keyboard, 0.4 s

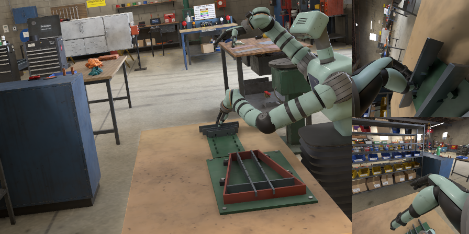R 187 214 1970, -57 67 -48, -71 -10 69, 81, tips 13 -10 103, 18 89 104, 3 90 105. L 136 618 2103, -45 89 5, 2 7 -100, 1, tips 13 -33 104, 18 -46 105, 4 -47 105. Base. Camera 646, -3 25 97, 99 13 0

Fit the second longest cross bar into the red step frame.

L> r30 s1 x1
